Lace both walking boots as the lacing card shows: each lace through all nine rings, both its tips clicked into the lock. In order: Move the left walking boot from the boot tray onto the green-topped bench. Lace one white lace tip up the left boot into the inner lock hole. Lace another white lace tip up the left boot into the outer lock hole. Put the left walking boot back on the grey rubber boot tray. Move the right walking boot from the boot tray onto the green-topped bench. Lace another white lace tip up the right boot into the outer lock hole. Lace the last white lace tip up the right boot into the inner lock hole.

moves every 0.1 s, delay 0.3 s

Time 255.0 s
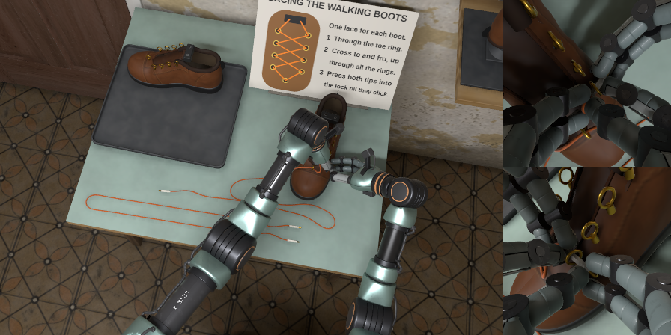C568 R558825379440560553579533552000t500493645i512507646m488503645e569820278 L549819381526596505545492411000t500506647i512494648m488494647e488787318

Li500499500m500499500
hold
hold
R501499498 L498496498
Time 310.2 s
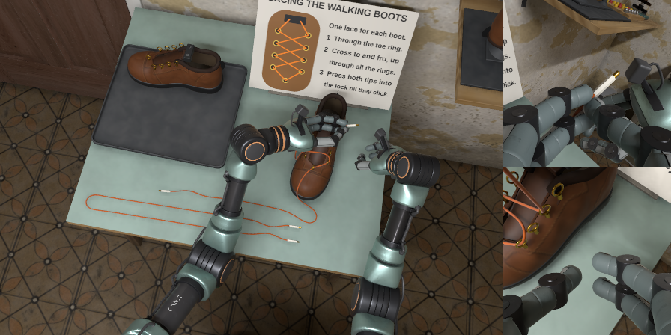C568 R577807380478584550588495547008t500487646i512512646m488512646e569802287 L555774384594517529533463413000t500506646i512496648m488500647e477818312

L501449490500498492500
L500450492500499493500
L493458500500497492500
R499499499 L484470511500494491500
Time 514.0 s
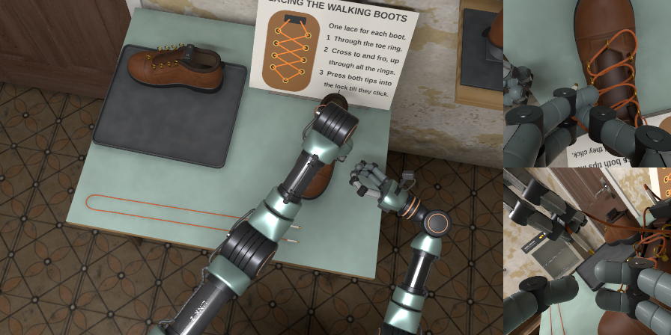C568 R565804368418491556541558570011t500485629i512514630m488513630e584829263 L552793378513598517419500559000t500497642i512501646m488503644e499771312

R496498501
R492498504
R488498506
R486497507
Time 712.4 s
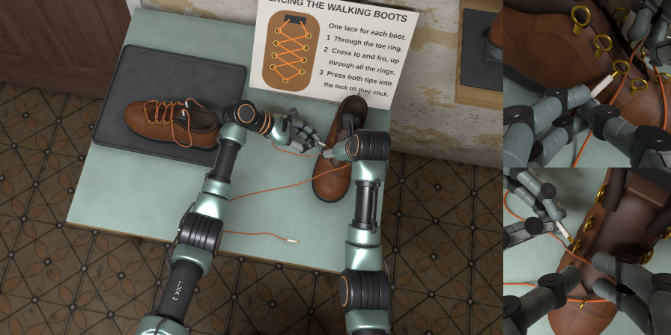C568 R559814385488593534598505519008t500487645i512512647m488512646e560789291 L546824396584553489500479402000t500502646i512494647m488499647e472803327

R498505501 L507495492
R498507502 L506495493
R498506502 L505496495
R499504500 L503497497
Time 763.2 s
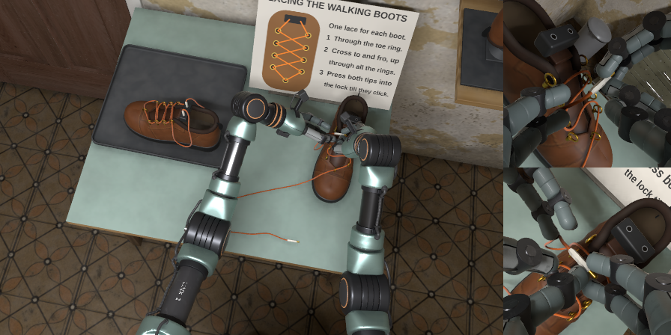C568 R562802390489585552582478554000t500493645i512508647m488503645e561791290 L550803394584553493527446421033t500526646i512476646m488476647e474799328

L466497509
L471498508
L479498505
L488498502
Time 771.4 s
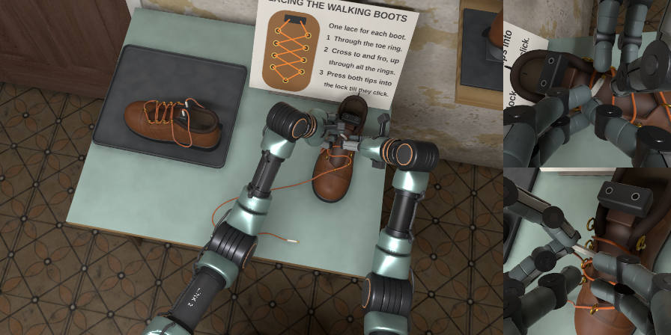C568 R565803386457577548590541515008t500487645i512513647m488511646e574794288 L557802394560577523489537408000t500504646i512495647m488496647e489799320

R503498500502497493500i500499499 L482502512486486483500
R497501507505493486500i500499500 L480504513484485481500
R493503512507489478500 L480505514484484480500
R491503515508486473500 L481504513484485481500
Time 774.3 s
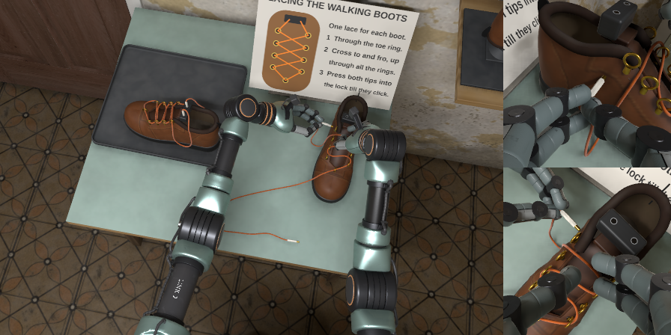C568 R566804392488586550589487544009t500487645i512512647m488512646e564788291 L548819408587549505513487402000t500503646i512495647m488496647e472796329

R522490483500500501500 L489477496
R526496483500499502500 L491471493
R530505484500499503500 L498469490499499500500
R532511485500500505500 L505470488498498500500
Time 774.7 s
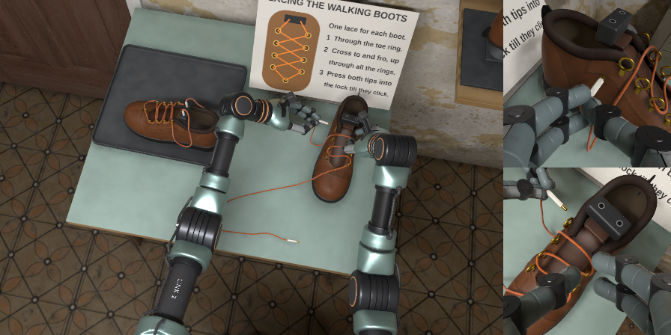C568 R572800387488585551589487544009t500487645i512512647m488512646e567792290 L544813408587549506513488402000t500503646i512495647m488496647e470797330

R530514487499500505500 L515475483496497501500
R528513488499499504500 L523480479495497501500
R521509491500499503500 L529483477494496501500
R512506494500500502500 L530484477494495501500
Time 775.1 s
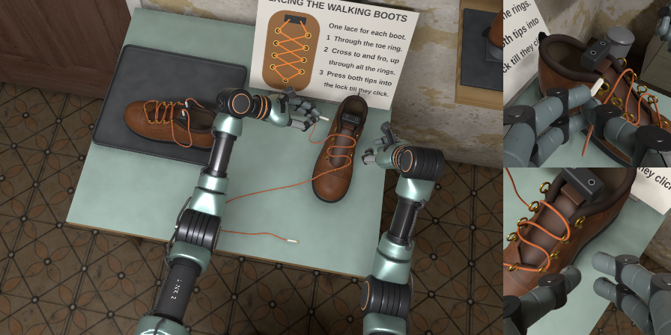C568 R582803381483585551589492544009t500487645i512512647m488512646e574797287 L544803405587550506515486402000t500503646i512495647m488496647e470799329

R505502497 L531483476493495500500
R501499498 L530484476493495500500
L527483477494494498500
L525481478496494496500
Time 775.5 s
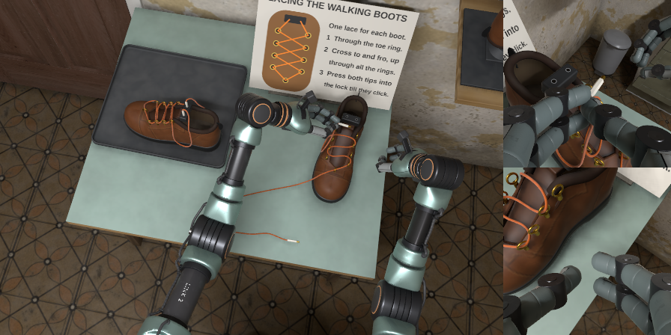C568 R590807378479584550589495545009t500487645i512512647m488512646e581801285 L557795394585552508523476406000t500503646i512495647m488496647e480801325

L518477483498493489500
L512472486501491482500
L505469489504490476500i500506498
L502465489505489473500m500505498
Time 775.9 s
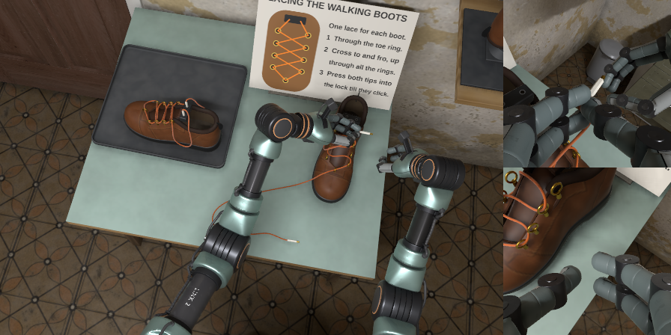C568 R590807378479584550589495545009t500487645i512512647m488512646e581801285 L567789386586549511529469409000t500503646i512495647m488496647e486803321

L501463490505490474500t500493497
L502461491504492477500t500492496i500507497m500506497
L501457491503494481500
L501453490501496486500
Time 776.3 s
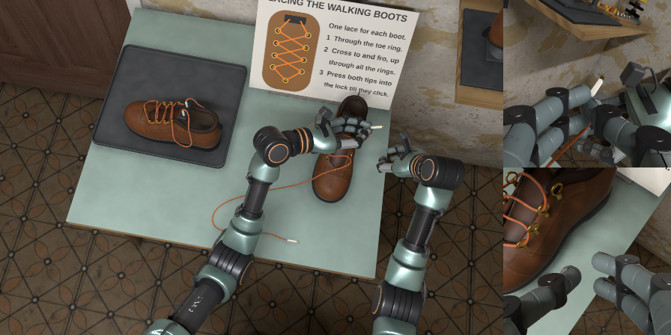C568 R590807378480584550589495545009t500487645i512512647m488512646e581801285 L569775382595518526531462413000t500504646i512495648m488496647e488815313

L500449490500498490500
L501448490500499492500
L500451491500500494500
L501456492500500494500
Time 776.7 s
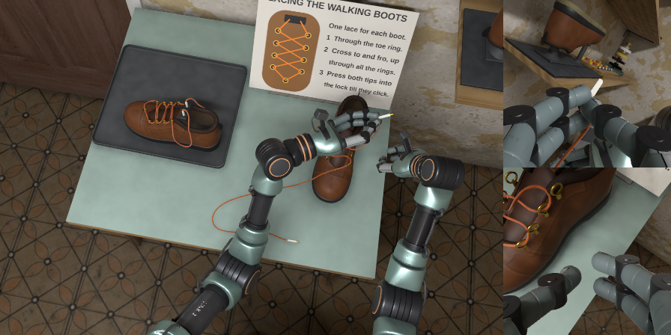C568 R590807378480584550589495545009t500487645i512512647m488512646e581801285 L569754378594493533527456415000t500503646i512495647m488496647e492816309

L500470494i500507497
L500481495500500497500
L499489496t500491496i500508497m500507497
Lm500508497
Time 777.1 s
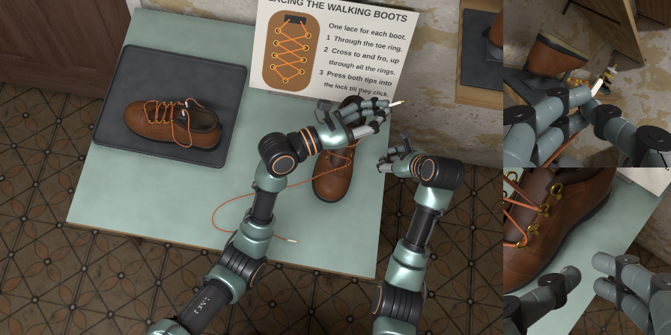C568 R590807378480584550589495545009t500487645i512512647m488512646e581801285 L570737376593486534524453415000t500503646i512495647m488495647e495808312

hold
hold
hold
hold
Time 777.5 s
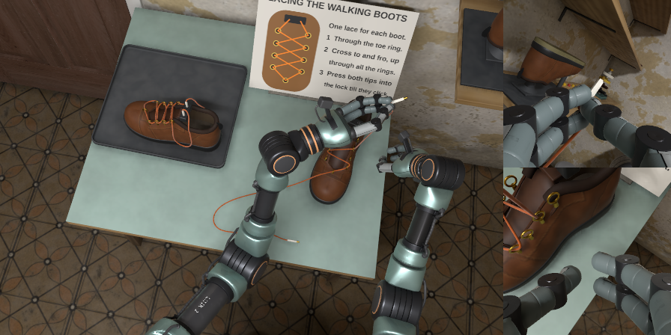C568 R590807378480584550589495545009t500487645i512512647m488512646e581801285 L570734375593485534523453415000t500503646i512495647m488495647e496807312

R499499499
L500501500
R499499500
hold
hold
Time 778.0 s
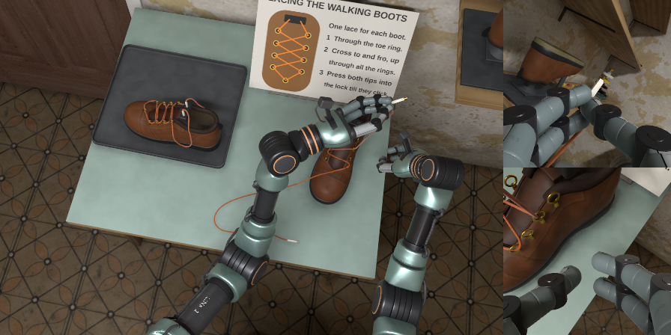C568 R590807378480584550589495545009t500487645i512512647m488512646e581801285 L570734375593485534523453415000t500503646i512495648m488496647e496807312

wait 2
L493500505501498499500
L486502513501496498500
L475505525501492497500i500507497m500506498
L467507534501490496500t500492496
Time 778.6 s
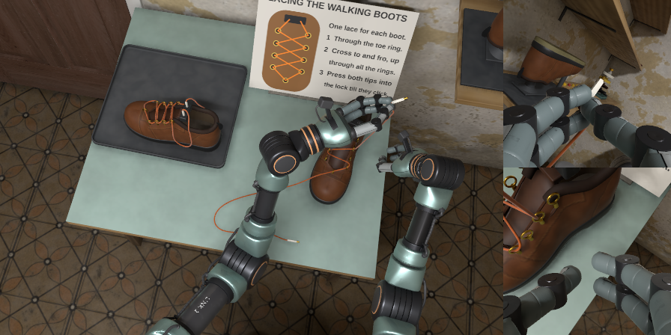C568 R590807378480584550589495545009t500487645i512512647m488512646e581801285 L570735375593485534523453415000t500503646i512495648m488496647e496807312

L461510538502490495500t500493497i500506497m500505498
L458514538502490496500t500495498i500505498m500504499
L456521532502492500500m500504498
L455528526503496504500
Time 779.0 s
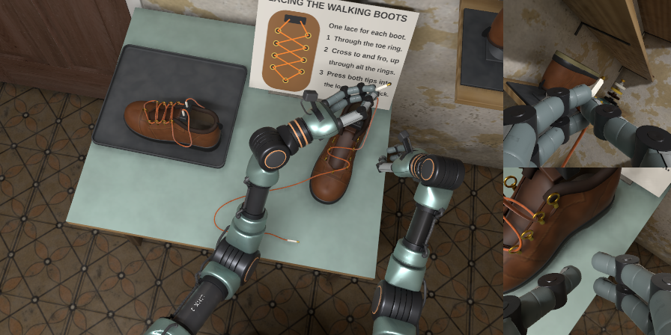C568 R590807378479584550589495545009t500487645i512512647m488512646e581801285 L561737386589481542529453417000t500503646i512495648m488496647e489810315

R498498498 L457535520503499507500
R496496499 L461539516502500509500
R492491500 L470546511502502511500
R487484501 L478552508501505512500
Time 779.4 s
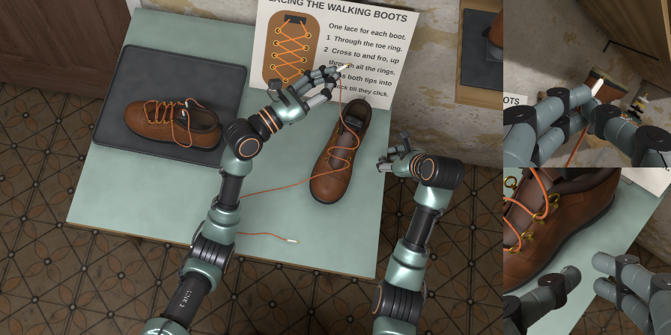C568 R590807378479584550589495545009t500487645i512512647m488512646e581801285 L544746401584479550538456419000t500504646i512495648m488496647e474815320

R481478502 L486553505499507512500
R477475502 L492550502497509513500
R475473503 L501541498494513514500
R476473502 L508530496492517516500t500494497
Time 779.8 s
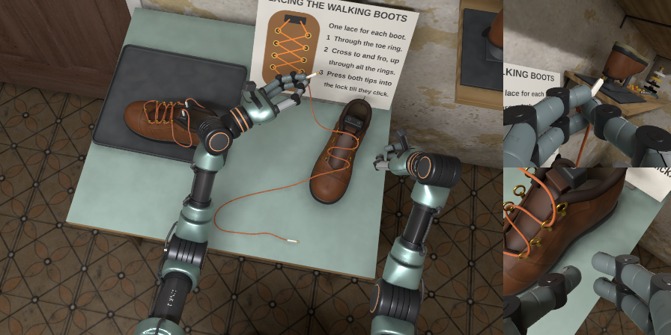C568 R586803379480584550589495545009t500487645i512512647m488512646e578797286 L531768408588491546541465416000t500504646i512495648m488496647e457821320

R479475502 L514522493489520517500t500493497m500505498
R483479501 L518517492487521516500i500506497
R489486501 L517514492488519515500t500492496i500507497m500506497
R494492500 L515511493490517513500t500491496m500507497
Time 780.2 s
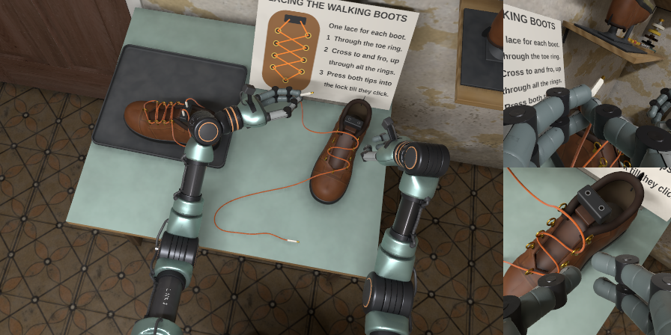C568 R577794381480584550589495545009t500487645i512512647m488512646e574792289 L531784407595510531533466412000t500503646i512495648m488496647e456818323

R498496499 L512510493491514511500t500490495i500508496
L510507494493511509500
R500499498 L506505495495507507500t500492496i500507497
L503502496498503504500m500506498
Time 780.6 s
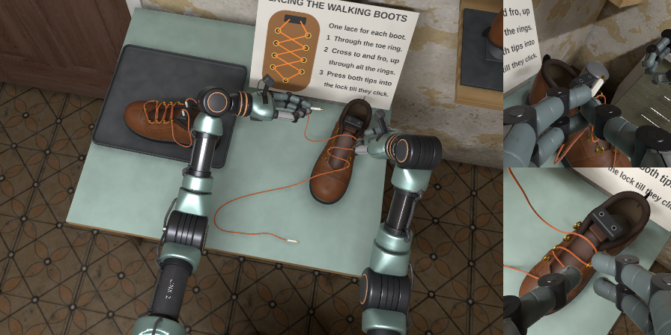C568 R572788382480584550589495545009t500487645i512512647m488512646e571787290 L537791404594533501516457411000t500503646i512495647m488496647e464799330

Lt500495498i500505498m500504499
hold
hold
Lm500504498
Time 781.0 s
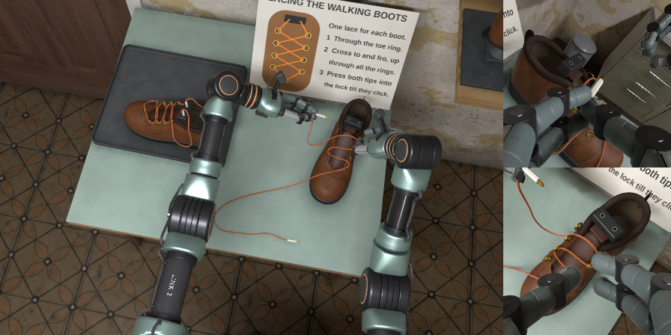C568 R572787382480584550589495545009t500487645i512512647m488512646e571786290 L540794402590542487510452413000t500503646i512495647m488496647e468783333

hold
R501499498 L500498496
L500497495
hold
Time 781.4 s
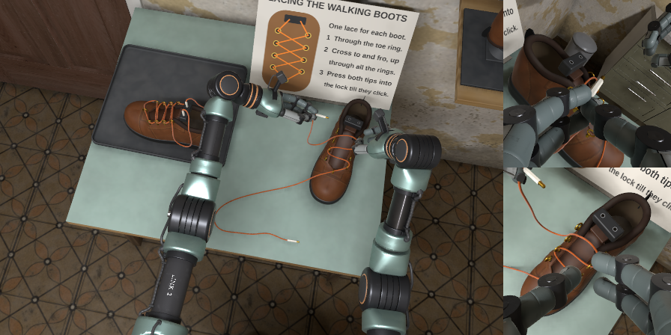C568 R572788382480584550589495545009t500487645i512512647m488512646e571786290 L540794402590542488510452413000t500503646i512495647m488496647e468783333

hold
hold
hold
hold
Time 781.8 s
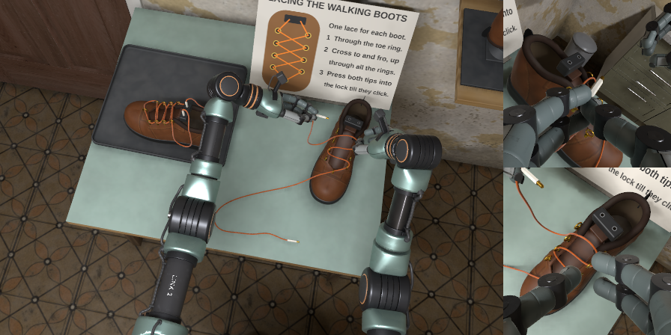C568 R572788382480584550589495545009t500487645i512512647m488512646e571787290 L540794402590542488510453413000t500503646i512495647m488496647e468785333

hold
hold
R496498500500499500500 L501499497502501499500
R491497501501498501500 L502500497505502497500
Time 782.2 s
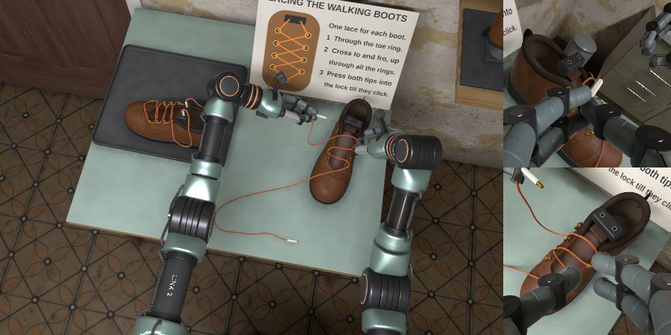C568 R572788382480584550589495545009t500487645i512512647m488512646e571787290 L540794402590542488510452413000t500503646i512495647m488496647e468785333

R483495504501497501500 L504501496510503495500
R478494507501496501500 L506502496513503494500
R474492508501496501500 L506502496514503494500
R473493508502496502500 L506501496512503494500
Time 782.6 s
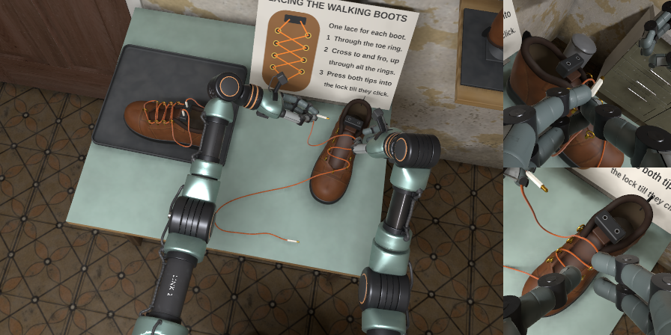C568 R569787383478584550589495546009t500487645i512512647m488512646e570785291 L541794401591540488507456410000t500503646i512495647m488496647e468788332

R476493507502496502500 L504500497508502496500
R480494506501496501500 L502499497504501498500
R487495503501498501500
R493497500501499501500 L500499498
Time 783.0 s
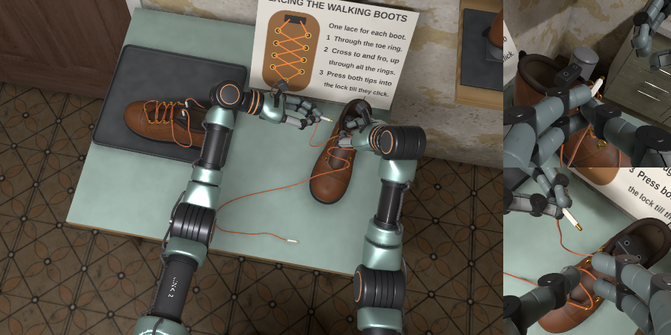C568 R559785387474582550586496551009t500487645i512512647m488512646e566779292 L543795401594534491500473404000t500503646i512495648m488496647e468794331

R498499499
hold
hold
hold
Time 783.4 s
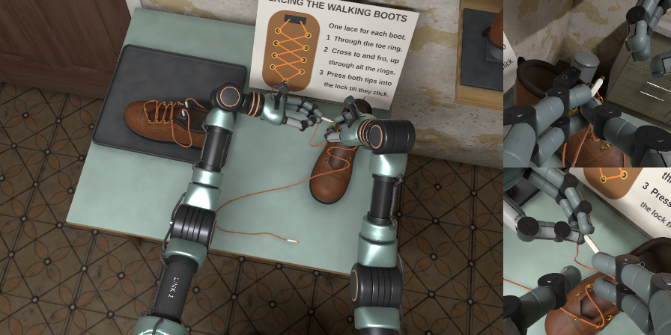C568 R554783389471582550584497554009t500487645i512512647m488512646e564777292 L543795401594533491499474403000t500503646i512495648m488496647e468794331

hold
B500501499
R501499499500499500500 B500504497
L500499498501499500500 B499507495
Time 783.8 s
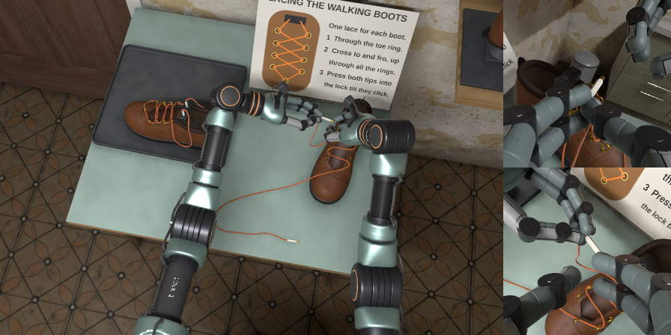C568 R554783389471582550584497554009t500487645i512512647m488512646e564777292 L543795401594533491499474403000t500503646i512495648m488496647e468794331

R499499499500499500500 L499499498 B499509493
R499499498500498500500 L498499497500498500500 B499512491
R500498498500498500500 L499498497500498500500 B499514490
R501499499500498500500 L500500498500497500500 B498515489
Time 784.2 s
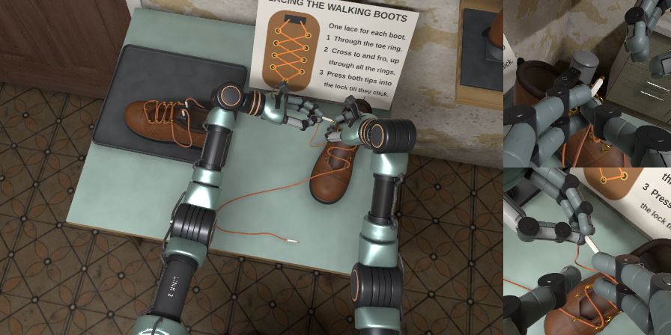C568 R554783389471582550584497554009t500487645i512512647m488512646e563776292 L544795401594533491499475403000t500503646i512495648m488496647e467796332

R500499499501497500500 B498515489
R501499499 L500498497500498500500 B499515488
R501499499500498500500 L499498498500498500500 B499514489
R501499499500498500500 L499500499500498500500 B499513490
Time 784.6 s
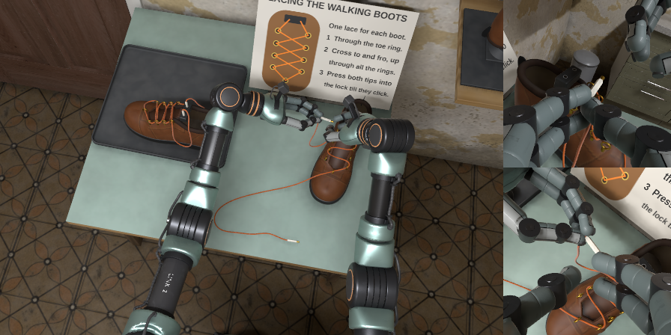C568 R553783389471582550584497554009t500487645i512512647m488512646e561775291 L543795401594533491500475403000t500503646i512495648m488496647e464799333

R501499498500498500500 L500499498500498500500 B499511491
R500499498 L500498497 B499509493
R501499498500499500500 L501499498500499500500 B499506495
R501499498 B499504497
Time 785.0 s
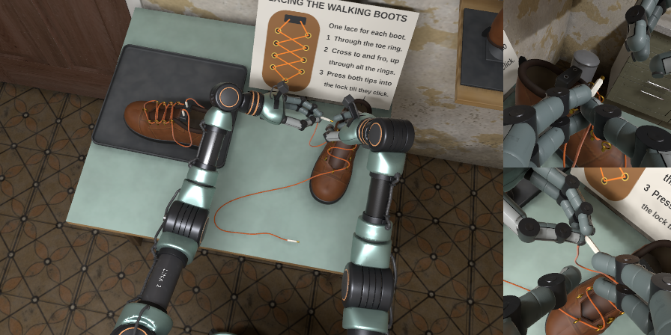C568 R553783390471581550584497554009t500487645i512512647m488512646e558773291 L543795401594533491499475403000t500503646i512495648m488496647e462801335

L500499498
hold
hold
hold
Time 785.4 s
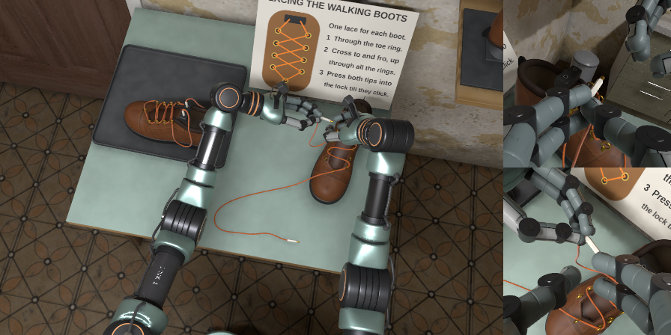C568 R553783389471582550584497554009t500487645i512512647m488512646e557772290 L543795401594533490499474403000t500503646i512495648m488496647e461802336

hold
hold
R501500498501502498500
R502501499501504497500
R501504501502504497500
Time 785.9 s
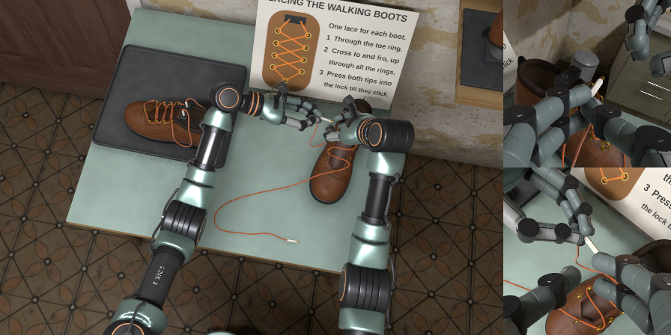C568 R553783389471582550584497554009t500487645i512512647m488512646e557772290 L543795401594533490499474403000t500503646i512495648m488496647e461802336

R501508504502504498500
R500512506
R498512507
R498508504
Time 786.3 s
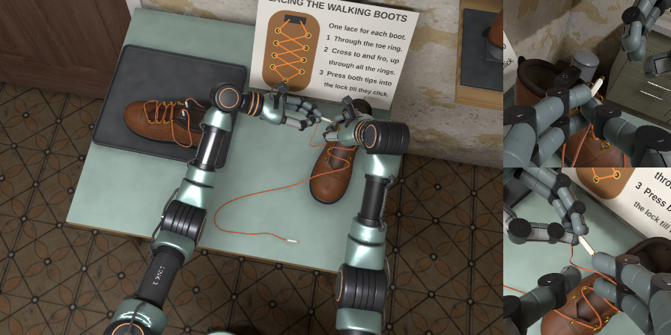C568 R554785391477582553587492549009t500487645i512512647m488512646e556776291 L543795401594533490499475403000t500503646i512495647m488496647e461802336

R498504501500500500500
hold
hold
hold
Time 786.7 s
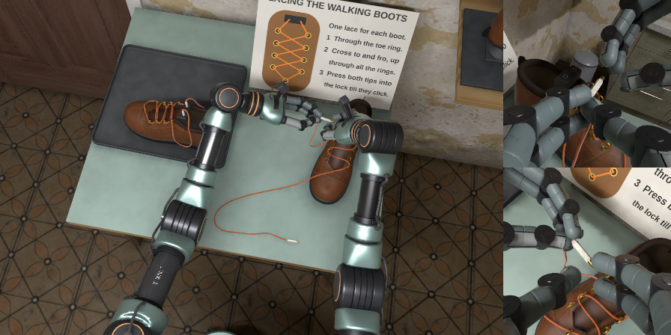C568 R554789393478582553587492549009t500487645i512512647m488512646e555775291 L543795401594533490499475403000t500503646i512495647m488496647e461802336

R500501500500501499500
R499503501501503498500
R498505502501504497500
R498507502501503498500
R499506502
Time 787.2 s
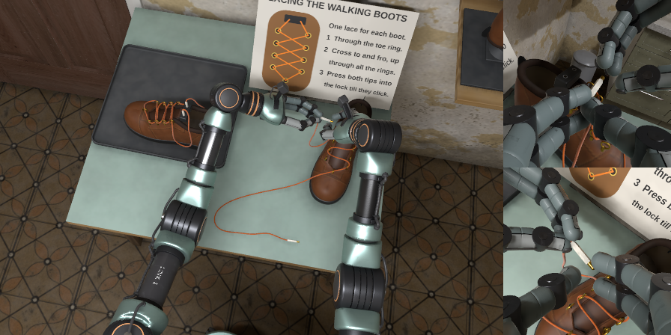C568 R554790394480582554588491547009t500487645i512512647m488512646e554776291 L543795401594533490499475403000t500503646i512495647m488496647e461802336

R499505501
hold
hold
R500499498
